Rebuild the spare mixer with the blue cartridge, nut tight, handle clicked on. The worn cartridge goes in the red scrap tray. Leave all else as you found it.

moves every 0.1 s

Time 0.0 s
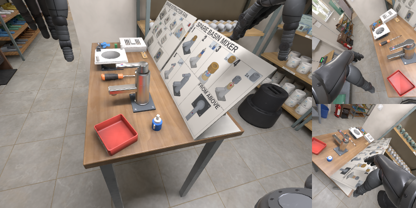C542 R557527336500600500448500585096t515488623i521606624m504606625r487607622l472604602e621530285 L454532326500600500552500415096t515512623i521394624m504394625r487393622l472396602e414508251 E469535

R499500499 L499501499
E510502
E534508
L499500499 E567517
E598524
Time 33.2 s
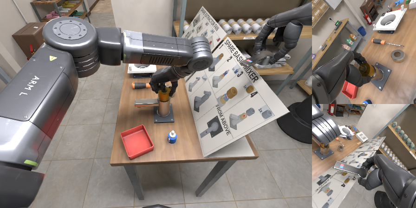C547 R574554345500600500471500596026t515525624i524569626m506564625r490543556l478542551e622537264 L505602361500600500593500463041t516481624i524426625m506426625r490458556l478459551e454539326 E513546

L498500499500444500500t501467490e543491490
L499500498500463500500
L498500498500487500500
L498500498
hold
Lt501474493i498512497m500512496
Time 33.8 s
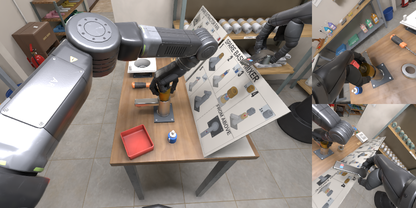C547 R574553345500600500471500596026t515525624i524569626m506564625r490543556l478542551e622537264 L505601360500600500600500507041t515481624i524426625m506426625r490457556l478459551e466537323 E513546

Lt500490498i499505499m500505499
Lt500501500i500499500m500499500
Lt500501500
L499500499500503499500t500501500i500498500m500498500
L499501499500523499500t500501500i500498500m500497500
L499501500500545500500t500504500i500495500m500495500r500500501l500500501e476481501
L499500499500557500500t500508500i500492500m500493500r500500503l500500503
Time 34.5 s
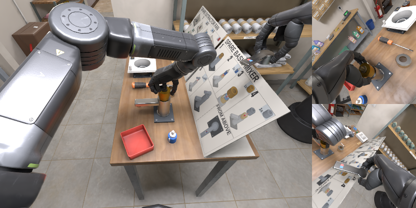C547 R574553345500600500471500596026t515525624i524569626m506564625r490543556l478542551e622537264 L505601361500600500593500463051t515487625i524421625m506421625r490458557l478459551e461533323 E513546

L499500499500559500500t500505500i500494500m500496500r500501503l500501503e461477499
L499500499500559500500t500502500i500498500r500502507l501502505
L499500499500559500500t500499500l500501503
L499501499500559499500r500500504l500500503e447494496
L499500499500559499500t500499500r500500502l500500502
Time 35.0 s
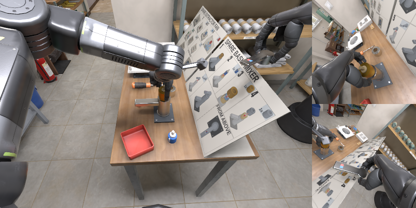C547 R574553345500600500471500596026t515525624i524569626m506564625r490543556l478542551e622537264 L505601361500600500508500400058t515490625i524417625m506418625r490459564l478460557e437525322 E513546

L499500498500555499500r500500502
L499501499500553499500e459506492
L500500500500546499500l501500501e472501492
L500499501500538499500
L499500501500532499500
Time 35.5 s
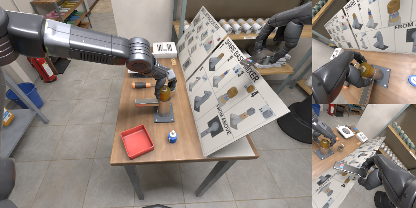C547 R574553345500600500471500596026t515525624i524569626m506564625r490543556l478542551e622537264 L505601360499600500429500430057t515490625i524417625m506418625r490459566l479460559e418527319 E513546

L499500501500531499500l500501501
L500500501500532499500e490529504
Re500500500 L500501501500533500500e492542506
L499501500500533500500e498546507
L499501499500536500500e508547508
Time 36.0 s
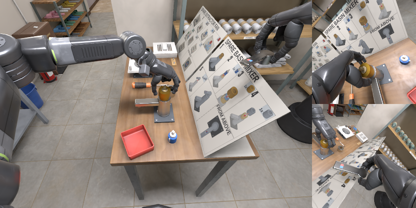C547 R574553345500600500471500596026t515525624i524569626m506564625r490543556l478542551e622537264 L505601360500600500401500483057t515489625i524417625m506418625r490460566l478461560e414544321 E513546

L499501500501543500500e520547509
L499501500500549500500
L499501499500555500500
L501500499501555500500
L501500499500535500500
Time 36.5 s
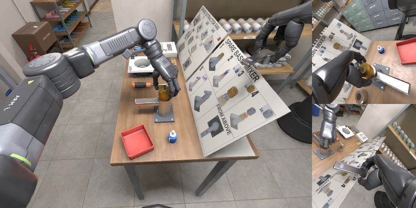C547 R574553345500600500471500596026t515525624i524569626m506564625r490543556l478542551e622537264 L505601360501600500427501568057t515489625i524417625m506418625r490460566l478461560e433558326 E513546

L500499499500512501500
hold
L499500499
Lt500497500i500503500m501503500
Lt500492500i500509500m501508500
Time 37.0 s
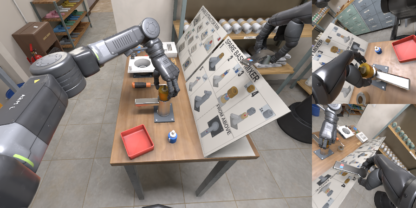C547 R574553345500600500471500596026t515525624i524569626m506564625r490543556l478542551e622537264 L505601360500600500430500571054t515488625i524419625m506419625r490460566l478461560e437558327 E513546

Lt500488500i500512500m500512500
L500500499t500493500i500507500m500504500
L500500499500496500500t500490498i499503499m500504498r500500499l500500499
L499501500501475500500t502475494i498510498m500511496r500500497l501499498e473500497
L499501500501454500500t504461486i498517495m499518493l501499497
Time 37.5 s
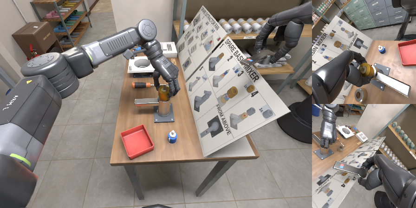C547 R574553345500600500471500596026t515525624i524569626m506564625r490543556l478542551e622537264 L505601361499600500414499551042t515481624i524425625m507424625r490460564l479461558e432558326 E513546

L499500499500448499500i498518496m499518494r500500497e449494488
L499500499500450499500t504460486i497522495m499522493r500500497l501500498
L500499499500454499500l500500498e469481490
L500500499500458499500i497522494r500500497l500500498
L499500499500461500500t504461486i498521494m500521493l500500498
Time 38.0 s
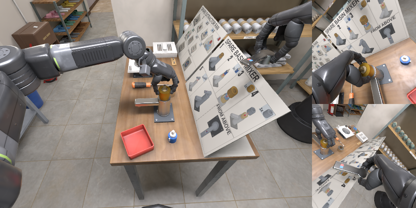C547 R574553345500600500471500596026t515525624i524569626m506564625r490543556l478542551e622537264 L505601360500600500403500475040t515481624i524426626m506425625r490460561l479460555e413551321 E513546

L499500499500462500500t504465488i498518495m500518494r500499497l500499498e496479497
L499500499500462500500t503467490l500499498
L499500499500463500500t504468490i497516496m499517495r500499498l500499498
L499500499500461500500t504470491r500499498l500499498
L499500499500455500500e524492508
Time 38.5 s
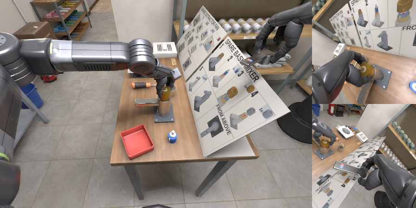C547 R574553345500600500471500596026t515525624i524569626m506564625r490543556l478542551e622537264 L505601360501600500450500413041t515481624i524426625m505425625r490458557l478459551e415543321 E513546

L499500499500450501500m500517495r499499499
L499500499500446501500e544492511
L499500499500442500500t502468490i498518495m500517494r499499499
L499500499500440500500
L499500499499441501500e555500504
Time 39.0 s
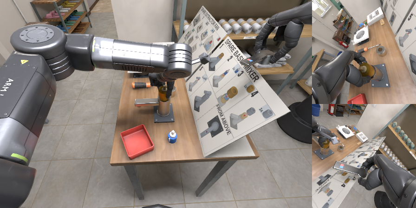C547 R574553345500600500471500596026t515525624i524569626m506564625r490543556l478542551e622537264 L505601361501600500550499413040t516481624i525426625m506426625r489457556l478458551e437542326 E513546

Re500500500 L499500499499440501500e555486498
Re500500500 L499500498500440501500t502465489i497518496m500517495e553482494
L498500498500441501500e548486490
L498500498500444500500e541494491
L499500498500463500500
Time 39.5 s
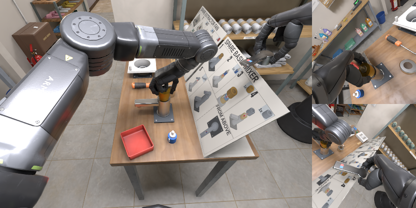C547 R574554345500600500471500596026t515525624i524569626m506564625r490543556l478542551e622537264 L505601361500600500600500502041t516481624i525426625m506426625r489457556l478458551e464536324 E513546

L499500498500487500500
Lt502467490
hold
Lt501473493i497514497m500513496
Lt500490498i499505499m500505499
Lt500501500i500499500m500499500
Lt500501500
L499500499500503500500t500501500i500498500m500498500
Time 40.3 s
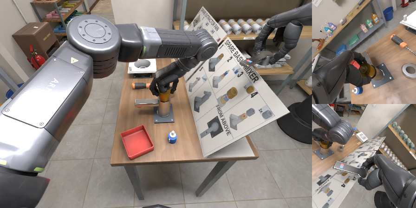C547 R574554345500600500471500596026t515525624i524569626m506564625r490543556l478542551e622537264 L505601360500600500600500507045t516484624i525424625m506424626r489457556l478458551e466537323 E513546

L499501500500523499500t499501500i500498500m500498500
L499501500500545499500t499505500i500495500m500495500r500500501l500500501e473480501
L498500499500556500500t499508500i499492500m500492500r500500503l500501504
L499500499500559500500t500505500i499494500m500494500r500501504l500501503e460480500
L499500499500559499500t500502500i499498500m501498500r500502507l501502505
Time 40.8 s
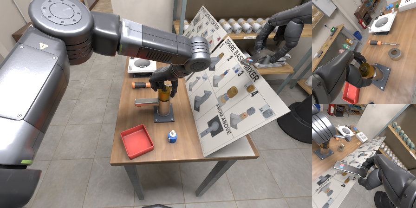C547 R574553345500600500471500596026t515525624i524569626m506564625r490543556l478542551e622537264 L505601361500600500575500434059t515490624i524417626m506417626r490458559l478459554e452528324 E513546

L499500499500558500500t500499500r500501504l501500503e452487497
L499500499500559500500r500499504l500500503
L500500499500558499500r500500502l500500502e447500494
L499501499500556499500r500500502
L499501499500553499500e458507492
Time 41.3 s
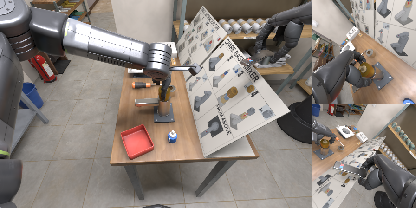C547 R574553345500600500471500596026t515525624i524569626m506564625r490543556l478542551e622537264 L505601360499600500476499403058t515489624i524417626m507417626r490459564l478460558e426526321 E513546

L499500500500546499500r500501501l501500501e470502492
L499499501500538499500
L500500501500532499500r500501501
L500501501500531499500l500501501
L500500501500532499500e488529503
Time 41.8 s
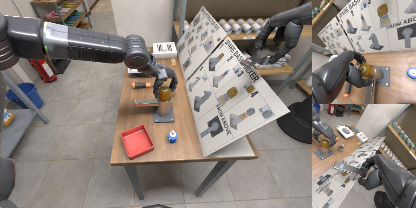C547 R574553345500600500471500596026t515525624i524569626m506564625r490543556l478542551e622537264 L505601360499600500417500444057t515489624i524417626m507417626r490460566l479460559e416531319 E513546

Re500500500 L499500500500533499500e491543506
L498501500500534500500e498549507
L499501500500538500500e509548508
L500501499500544500500e524545510
L500501499500550500500
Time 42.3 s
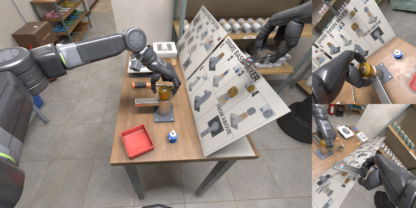C547 R574553345500600500471500596026t515525624i524569626m506564625r490543556l478542551e622537264 L505600360500600500400500510057t515489624i524417626m507417626r490460566l478461560e418555323 E513546

L500501499501555500500
L500500499501552500500
L501500499500533500500
hold
hold
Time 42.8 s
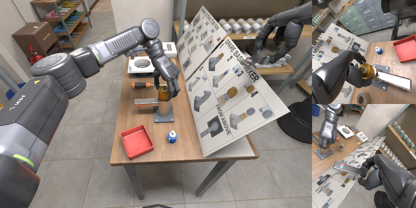C547 R574553345500600500471500596026t515525624i524569626m506564625r490543556l478542551e622537264 L505601360501600499430501571057t515489624i524417626m507417626r490460566l478461560e437558327 E513546

hold
Lt500497500i500503500m500504500
Lt500491500i500509500m500509500
Lt500488500i500512500m500512500
L499500499500496500500t500489500i500507500m500506500
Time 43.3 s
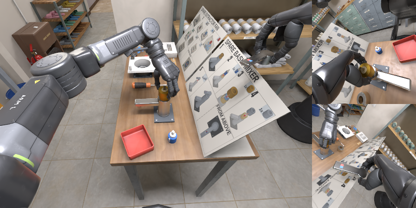C547 R574553345500600500471500596026t515525624i524569626m506564625r490543556l478542551e622537264 L505601360500600500429500571045t515484625i524424626m507424626r490460566l478461560e437558327 E513546

L499501499500476501500t500501500i500501500m500501500
L499501500501454501500t501486497i499507498m499508497r500500499l501500499e451499491
L498500499501448500500t503470491i498515496m499516494r500500497l501500497
L498499499500450499500t505459486i497521494m499521492e457485488
L499499499500454498500t505461486r500500497
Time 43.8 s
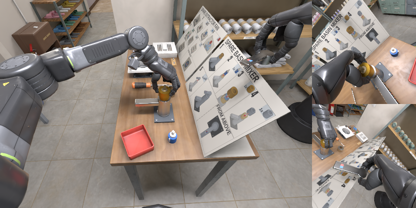C547 R574553345500600500471500596026t515525624i524569626m506564625r490543556l478542551e622537264 L505601361499600500400499506041t514481624i524425625m506425625r490460563l479461557e418555323 E513546

L499499499501458499500t505461486i497523494m500523492r500500497l501499497
L499499499501461499500
L499499499500462500500r500500497
L499499499500460500500t505463487i497522494m499522492r500499497l500500498e500496500
L499499499501460500500t505465489i497521495m499521493l500500498
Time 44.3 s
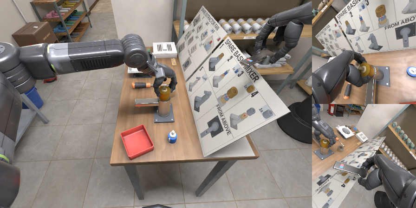C547 R574553345500600500471500596026t515525624i524569626m506564625r490543556l478542551e622537264 L505601360500600499418499442040t514480624i524425625m507425626r490460560l479460554e412549320 E513546

L499499499501456500500t505467489i498520495m499520493r500499497l500500498
L499499499500451500500t504469490l500499498
L499499499500446500500t503470491i498519496m500519494r500499498e539494512
L500499499500443501500m500518494
L500499499500441501500t503471492r500498499l500499499e553497510
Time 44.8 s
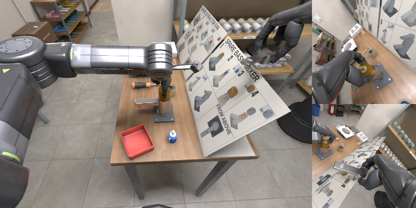C547 R574553345500600500471500596026t515525624i524569626m506564625r490543556l478542551e622537264 L505601360501600499506499400041t516481624i525426626m506426626r490459556l478459551e427547325 E513546

L499500499500441501500i497517496m499517494e555489506
L499500498500440502500t503471492e559476501
L499500498499440502500t503471492i497516496m500516495e557471496
Re500500500 L499500499500441501500t502470492i497517496m500516495e554475491
L499499499500440501500t502468490i497518495m500517494e550487490
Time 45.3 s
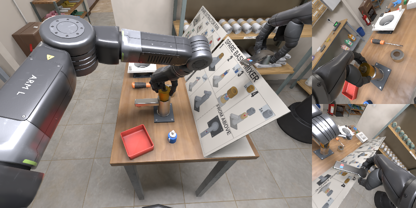C547 R574553345500600500471500596026t515525624i524569626m506564625r490543556l478542551e622537264 L505601361501600500592499462041t516482624i524426625m506426625r490457556l478458551e456537325 E513546

L499499499500451501500t502467490e536497491
L499499499500473500500
Lt502465489i498519495m500518494
hold
hold
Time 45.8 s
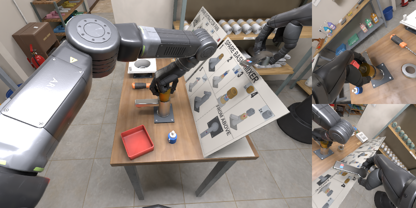C547 R574554345500600500471500596026t515525624i524569626m506564625r490543556l478542551e622537264 L505601361501600500600499507041t516482624i524426625m506426625r490457556l478458551e466537323 E513546

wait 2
Lt502466490m499517494
L498498498
hold
Lt502467490i498518496
hold
Lt501473493i498515497m501514496
Lt500488498i499506499m500506498
Lt500501500i500499500m499500500
